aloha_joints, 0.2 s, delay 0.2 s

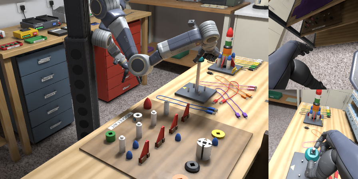R joints 32 46 -28 75 67 -102 -26, 509 -171 976, -33 31 -89, 67 75 1, 21, tips 17 22 107, 17 71 108, 6 44 66, -10 42 59, -21 41 53. L joints 66 -41 18 94 58 -62 -113, 124 254 652, 0 0 -100, -100 0 0, 96, tips 15 12 123, 21 -106 124, 4 -106 125, -13 -107 122, -28 -104 102. Torso joints 608. Base. Camera 360 -1380 1428, -12 88 -45, 99 13 -1
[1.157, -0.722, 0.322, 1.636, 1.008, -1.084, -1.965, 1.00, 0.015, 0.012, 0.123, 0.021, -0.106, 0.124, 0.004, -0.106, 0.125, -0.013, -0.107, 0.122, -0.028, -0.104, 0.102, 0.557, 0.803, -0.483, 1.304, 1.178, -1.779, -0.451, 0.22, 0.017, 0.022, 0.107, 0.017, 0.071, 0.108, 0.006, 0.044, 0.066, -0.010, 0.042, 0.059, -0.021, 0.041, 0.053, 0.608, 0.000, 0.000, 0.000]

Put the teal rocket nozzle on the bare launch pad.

[1.157, -0.722, 0.322, 1.637, 1.008, -1.084, -1.964, 1.00, 0.015, 0.012, 0.123, 0.021, -0.106, 0.124, 0.004, -0.106, 0.125, -0.013, -0.107, 0.122, -0.028, -0.104, 0.102, 0.570, 0.708, -0.509, 1.277, 1.106, -1.690, -0.562, 0.06, 0.017, 0.025, 0.106, 0.018, 0.068, 0.107, 0.006, 0.044, 0.067, -0.010, 0.042, 0.058, -0.021, 0.041, 0.053, 0.608, 0.000, 0.000, 0.000]
